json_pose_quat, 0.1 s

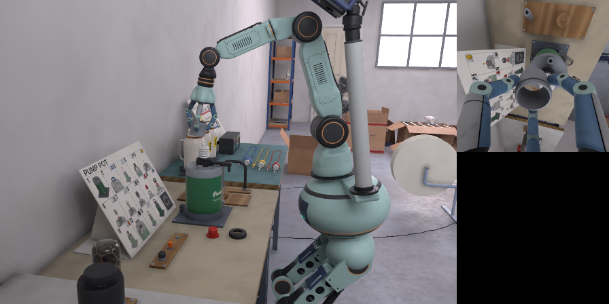R 448 8 340, 16 -1 -99, -82 55 -14, 52, tips 0 -33 147, 31 18 146, -29 17 146. Base. Camera 318 1403 582, 1 -97 -24, -100 -2 2
{"arm": {"position": [0.448, 0.008, 0.340], "rotation": [0.071, -0.472, 0.878, -0.041], "gripper": 0.052, "thumb": [0.000, -0.033, 0.147], "index": [0.031, 0.018, 0.146], "middle": [-0.029, 0.017, 0.146]}, "base": [0.000, 0.000, 0.000]}

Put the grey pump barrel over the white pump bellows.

{"arm": {"position": [0.433, 0.032, 0.338], "rotation": [0.013, -0.552, 0.833, -0.011], "gripper": 0.038, "thumb": [0.000, -0.024, 0.144], "index": [0.019, 0.011, 0.143], "middle": [-0.017, 0.011, 0.143]}}
